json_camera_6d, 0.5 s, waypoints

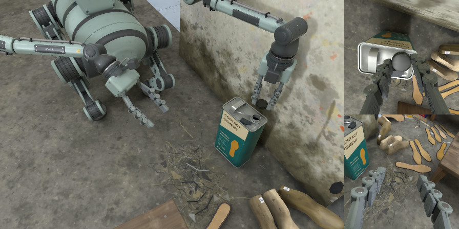R -49 0 759, 68 72 13, -58 64 -51, 60. L 282 -43 799, 1 63 78, 86 39 -32, 34. Camera 915, -1 -63 -78
{"right": {"position": [-0.049, 0.000, 0.759], "rotation": [0.452, -0.272, -0.850, -0.575, 0.639, -0.511], "gripper": 0.060}, "left": {"position": [0.282, -0.043, 0.799], "rotation": [0.504, -0.676, 0.538, 0.864, 0.388, -0.322], "gripper": 0.034}}

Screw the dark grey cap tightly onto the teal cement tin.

{"right": {"position": [-0.049, 0.000, 0.759], "rotation": [0.452, -0.272, -0.850, -0.576, 0.638, -0.511], "gripper": 0.060}, "left": {"position": [0.274, -0.025, 0.799], "rotation": [0.504, -0.677, 0.537, 0.864, 0.388, -0.322], "gripper": 0.000}}
